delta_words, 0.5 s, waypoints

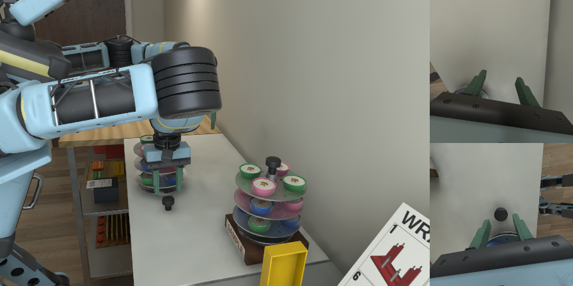R -105 441 763, 0 100 1, -93 1 -36, 48. L -27 368 1080, 0 100 -1, 99 0 -14, 63. Camera 507, 2 37 93, 100 -5 0

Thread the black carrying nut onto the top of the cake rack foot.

R down 39 near 2 L right 0 tipaway 0
